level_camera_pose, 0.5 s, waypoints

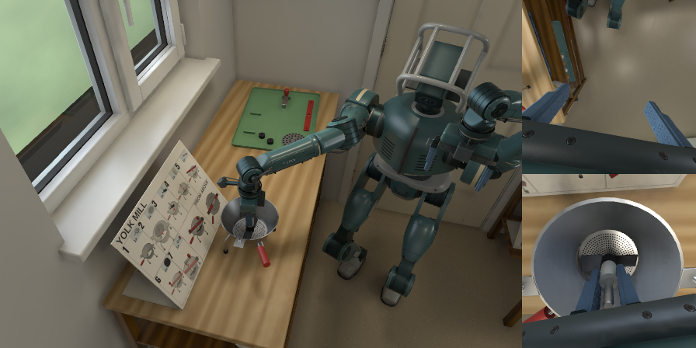R -32 942 783, -1 100 1, 9 -1 100, 22. L 465 653 679, 0 100 0, 82 0 -57, 110. Base. Camera 1054, 0 69 72, 100 0 0
R492736446499600501509499600022 L616663420500600500582500443110 B500500500

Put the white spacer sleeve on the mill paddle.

R492736446500600501509499600040
